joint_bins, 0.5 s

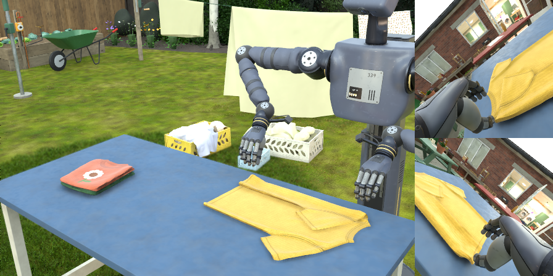R joints 30 92 -77 139 -23 -33 97, 382 -279 88, 33 10 -94, 89 30 34, 47, tips 15 16 124, 21 78 126, 4 78 125, -13 78 122, -27 80 109. L joints 44 51 -93 144 -16 -94 91, 382 143 87, 35 0 -94, -94 -1 -35, 47, tips 15 -16 124, 21 -78 125, 4 -78 125, -12 -78 122, -28 -80 109. Torso joints 707. Base. Camera 1638 676 785, -68 -64 -35, -68 74 -4

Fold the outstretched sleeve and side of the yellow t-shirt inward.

132 122 135 124 156 126 108 95 128 132 128 128 123 128 128 124 128 128 124 128 128 125 128 135 124 137 121 145 132 123 97 128 124 128 128 133 128 128 133 128 128 132 128 128 131 128 128 128 128 128
